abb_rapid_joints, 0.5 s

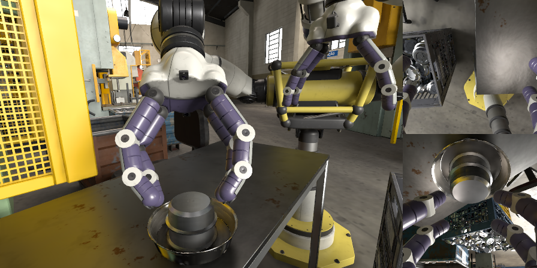R joints -61 146 59 64 114 -55 -85, 1049 -399 108, 49 17 -86, -33 94 0, 82, tips 29 -54 235, 29 54 235, -29 53 234, -29 -53 234. L joints 122 1 -92 71 -63 98 -48, 668 -98 215, 0 0 -100, -49 -87 0, 202, tips 29 117 235, 29 -117 235, -29 -117 235, -29 117 235. Torso joints 336. Camera 1321 -304 257, -94 -25 -22, -25 97 -3
T_ROB_R: MoveAbsJ [-60.5,146.1,59.3,64.0,113.5,-55.2,-85.0], vmax, fine, tool0;
T_ROB_R: g_MoveTo 82.0;
T_ROB_R: Set_thumb [29.5,-53.9,234.7];
T_ROB_R: Set_index [29.5,53.8,234.6];
T_ROB_R: Set_middle [-29.5,52.8,234.3];
T_ROB_R: Set_ring [-29.5,-52.7,234.0];
T_ROB_L: MoveAbsJ [121.5,1.3,-92.0,70.9,-62.9,97.7,-48.0], vmax, fine, tool0;
T_ROB_L: g_MoveTo 201.7;
T_ROB_L: Set_thumb [29.5,116.8,234.6];
T_ROB_L: Set_index [29.5,-116.6,234.6];
T_ROB_L: Set_middle [-29.5,-116.6,234.6];
T_ROB_L: Set_ring [-29.5,116.8,234.5];
Set_torso [336.1];

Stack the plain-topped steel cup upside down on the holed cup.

T_ROB_R: MoveAbsJ [-52.9,143.3,59.2,70.3,113.6,-60.2,-81.5], vmax, fine, tool0;
T_ROB_R: g_MoveTo 82.2;
T_ROB_R: Set_thumb [29.4,-53.9,234.2];
T_ROB_R: Set_index [29.5,54.5,234.5];
T_ROB_R: Set_middle [-29.5,53.1,234.3];
T_ROB_R: Set_ring [-29.5,-53.9,235.0];
